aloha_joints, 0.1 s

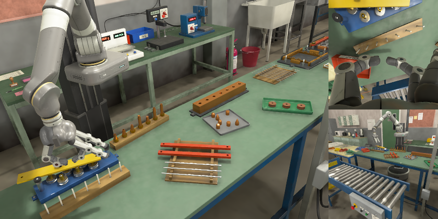R joints 42 42 -17 96 5 53 -133, 401 -460 197, 2 4 -100, 64 77 5, 13, tips 0 -20 158, 30 125 157, 0 17 160, -30 125 157. Torso joints 931. Base. Camera 1134 -834 801, -53 68 -50, 82 57 -9
[0.738, 0.731, -0.288, 1.683, 0.080, 0.932, -2.316, 0.09, 0.000, -0.020, 0.158, 0.030, 0.125, 0.157, 0.000, 0.017, 0.160, -0.030, 0.125, 0.157, 0.931, 0.000, 0.000, 0.000]

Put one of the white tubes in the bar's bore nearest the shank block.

[0.801, 0.825, -0.299, 1.589, 0.129, 0.936, -2.291, 0.09, 0.000, -0.020, 0.158, 0.030, 0.125, 0.157, 0.000, 0.017, 0.160, -0.030, 0.125, 0.157, 0.931, 0.000, 0.000, 0.000]
